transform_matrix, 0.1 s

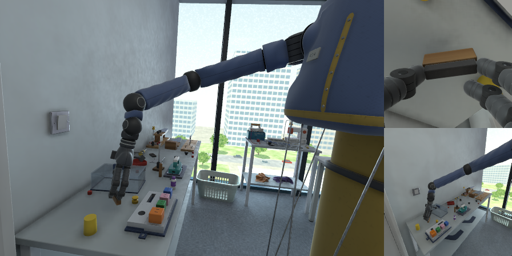R 876 -134 91, 21 14 -97, -32 94 7, 52, tips 0 -38 177, 15 42 178, -15 31 177. Base. Camera 700 582 464, -16 -98 -15, -99 15 7
matrix: -0.922 -0.323 0.213 0.876 -0.298 0.944 0.142 -0.134 -0.247 0.067 -0.967 0.091; gripper: 0.052; thumb: 0.000 -0.038 0.177; index: 0.015 0.042 0.178; middle: -0.015 0.031 0.177
base: 0.000 0.000 0.000

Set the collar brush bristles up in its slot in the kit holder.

matrix: -0.928 -0.299 0.223 0.870 -0.272 0.952 0.141 -0.135 -0.254 0.070 -0.965 0.091; gripper: 0.037; thumb: 0.000 -0.032 0.176; index: 0.015 0.031 0.176; middle: -0.015 0.032 0.177
